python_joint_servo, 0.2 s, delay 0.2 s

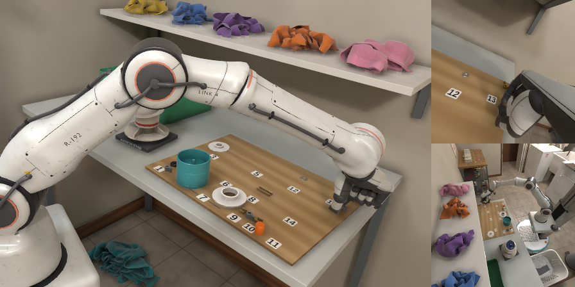R joints 29 42 72 31 50 -71, 779 -236 23, 4 18 -98, 99 9 6, 0, tips 25 52 155, 26 80 156, 9 62 92, -14 59 82, -31 59 75. Torso joints 373. Base. Camera 19 -666 572, 54 71 -44, 82 -57 8
arm.servo_j([0.499, 0.730, 1.261, 0.534, 0.881, -1.232])
arm.gripper.move(0.000)
arm.move_thumb(0.025, 0.052, 0.155)
arm.move_index(0.026, 0.080, 0.156)
arm.move_middle(0.009, 0.062, 0.092)
arm.move_ring(-0.014, 0.059, 0.082)
arm.move_little(-0.031, 0.059, 0.075)
torso.move(0.373)
base.move(0.000, 0.000, 0.000)

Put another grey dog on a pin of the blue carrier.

arm.servo_j([0.459, 0.615, 1.380, 0.538, 0.875, -1.228])
arm.move_thumb(0.025, 0.056, 0.153)
arm.move_index(0.027, 0.076, 0.154)
arm.move_middle(0.009, 0.063, 0.091)
arm.move_ring(-0.014, 0.061, 0.080)
arm.move_little(-0.030, 0.059, 0.073)
